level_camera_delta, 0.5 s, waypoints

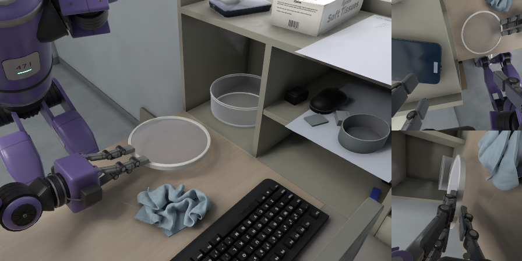R -156 490 511, 69 22 69, -16 98 -16, 12. L 3 166 725, 0 100 0, -75 0 -66, 128. Camera 545, -1 62 78, 100 2 0

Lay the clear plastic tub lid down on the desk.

R500530500494500505488 L500500500
